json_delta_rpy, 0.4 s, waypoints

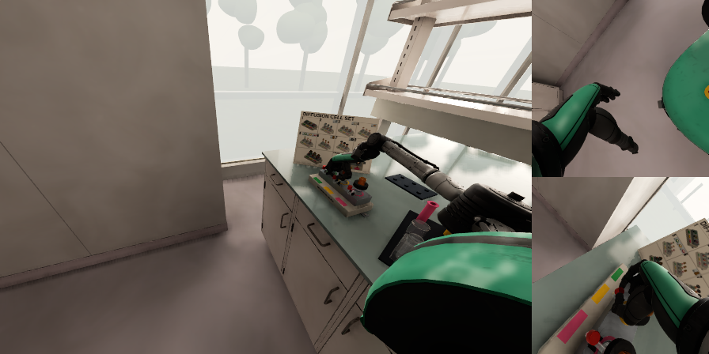R 489 -644 942, 1 0 -100, 100 9 1, 3, tips 18 34 105, 18 59 108, 7 45 64, -10 42 57, -22 41 52. L 131 313 418, -13 16 -98, -99 7 14, 96, tips 15 12 123, 21 -106 124, 4 -106 125, -13 -107 122, -28 -104 102. Base. Head -32 28. Camera 123 -47 1338, 70 -47 -54, -53 -85 5

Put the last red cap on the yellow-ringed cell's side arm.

{"right": {"position": {"x": 0.0, "y": -1.3, "z": -9.0}, "rotation": {"roll": 0.0, "pitch": 0.3, "yaw": 0.1}, "grip": 0.00, "thumb": {"thumb_x": -1.0, "thumb_y": 0.0, "thumb_z": 0.0}, "index": {"index_x": 1.0, "index_y": -6.0, "index_z": -3.1}, "middle": {"middle_x": 0.0, "middle_y": 0.1, "middle_z": 0.0}, "ring": {"ring_x": -0.3, "ring_y": -0.6, "ring_z": 0.1}, "little": {"little_x": 0.4, "little_y": 0.0, "little_z": -0.1}}, "left": {"position": {"x": 0.3, "y": -0.1, "z": 0.1}}, "base": {"forward": 0.0, "left": 0.1, "turn_left": 0.0}}
